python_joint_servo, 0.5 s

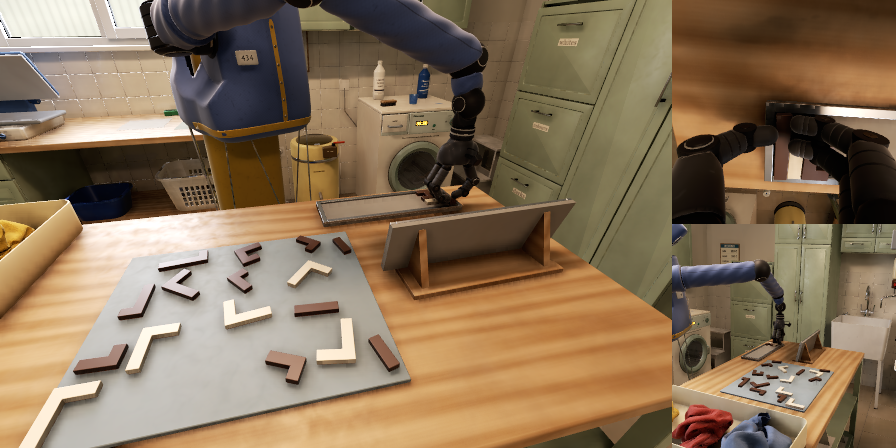R joints 100 -8 -115 77 -66 16 -69, 751 261 27, 0 0 -100, -41 -91 0, 12, tips 0 -18 159, 15 16 160, -15 16 160. Torso joints 677. Camera 1202 -486 430, -69 51 -52, 60 80 -1
arm.servo_j([1.748, -0.144, -2.015, 1.349, -1.144, 0.271, -1.207])
arm.gripper.move(0.012)
arm.move_thumb(0.000, -0.018, 0.159)
arm.move_index(0.015, 0.016, 0.160)
arm.move_middle(-0.015, 0.016, 0.160)
torso.move(0.677)

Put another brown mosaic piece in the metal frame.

arm.gripper.move(0.020)
arm.move_thumb(0.000, -0.023, 0.159)
arm.move_index(0.015, 0.020, 0.160)
arm.move_middle(-0.015, 0.020, 0.160)
